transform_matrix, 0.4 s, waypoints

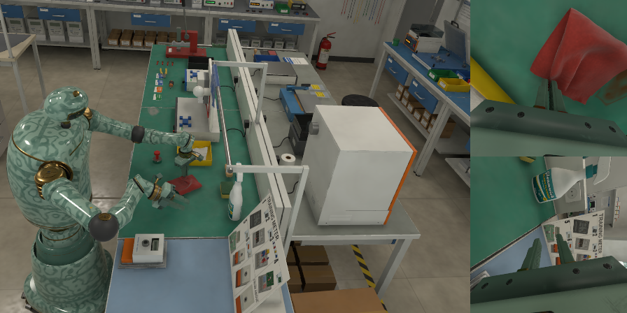R 578 -198 969, 87 0 -50, 50 -2 87, 30. L 591 189 825, 0 1 -100, -68 -73 0, 5. Base. Camera 538 -1417 2107, 15 80 -58, 99 -12 9
right matrix: 0.007 0.497 0.868 0.578 1.000 -0.016 0.001 -0.198 0.015 0.867 -0.497 0.969; gripper: 0.030
left matrix: 0.735 -0.678 -0.004 0.591 -0.678 -0.735 0.007 0.189 -0.008 -0.002 -1.000 0.825; gripper: 0.005
base: 0.000 0.000 0.000

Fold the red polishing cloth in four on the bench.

left matrix: 0.735 -0.678 0.005 0.592 -0.678 -0.735 0.007 0.191 -0.001 -0.008 -1.000 0.825; gripper: 0.000
